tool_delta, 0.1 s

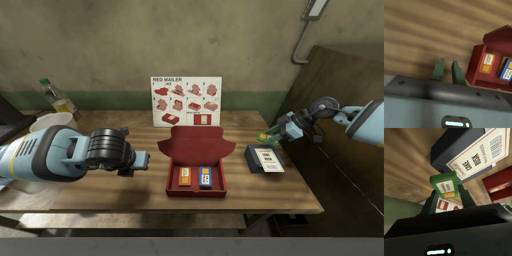R 335 406 392, -44 87 23, -45 0 -89, 49. L -190 423 254, 1 94 33, 100 0 -1, 20. Base. Head 0 42. Camera 1427, 0 67 74, 100 0 0

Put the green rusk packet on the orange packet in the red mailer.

R500564498496500494494 L500500500500500500500 B500500500
